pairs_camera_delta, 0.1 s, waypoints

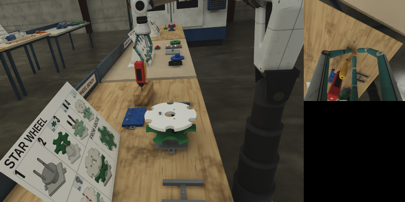R -34 -243 1214, 9 89 45, 98 1 -21, 22, tips 0 -18 200, 15 8 200, -15 9 199. Base. Camera 515, -9 -89 -45

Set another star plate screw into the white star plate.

position x=+6 y=+65 z=+36 rotation rx=+0.2 ry=-2.8 rz=-1.0 index index_x=+0 index_y=+0 index_z=+0 middle middle_x=+0 middle_y=+0 middle_z=+0 | base forward=+0 left=+0 turn_left=+0.0
